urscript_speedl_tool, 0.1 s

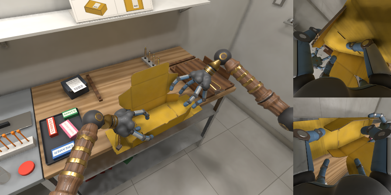R 225 665 656, -60 74 -30, -80 -54 28, 145, tips 0 -81 179, 87 0 179, 0 84 179, -87 0 179. L -5 717 509, 66 63 40, -54 77 -33, 54, tips 0 31 177, 86 1 179, 0 -42 179, -93 -3 178. Base. Camera 1607, 2 72 70, 100 -3 0

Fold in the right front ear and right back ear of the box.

speedl(in_tool([0.010, 0.006, 0.026, -0.13, 0.21, 0.32]), a=5) # right
rq_move(67) # right
set_thumb([0.000, 0.000, 0.000]) # right
set_index([-0.018, -0.002, 0.000]) # right
set_middle([0.000, -0.011, 0.000]) # right
set_ring([0.017, 0.000, 0.001]) # right
speedl(in_tool([0.000, 0.000, 0.000, 0.00, 0.00, 0.00]), a=5) # left
rq_move(171) # left
set_thumb([0.000, 0.000, 0.000]) # left
set_index([0.000, 0.000, 0.000]) # left
set_middle([0.000, 0.000, 0.000]) # left
set_ring([0.000, 0.000, 0.000]) # left
set_base([0.000, 0.000, 0.00])
